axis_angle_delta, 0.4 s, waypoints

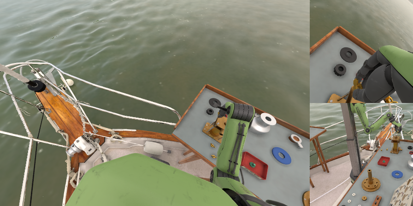R 518 -250 218, 0 -1 -100, 94 -35 1, 8, tips 16 33 124, 23 57 125, 6 55 125, -10 43 56. Base. Camera 117 24 772, 52 19 -83, 34 -94 0

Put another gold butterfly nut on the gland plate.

position: 2.4 -3.0 -0.4; rotation: 0.02 0.03 -1.00 5.5; gripper: 0.0; thumb: 0.0 0.9 -0.3; index: -0.1 -0.4 -0.1; middle: 0.0 -0.6 -0.3; ring: 0.0 0.0 0.0
base: 0.0 0.0 0.0
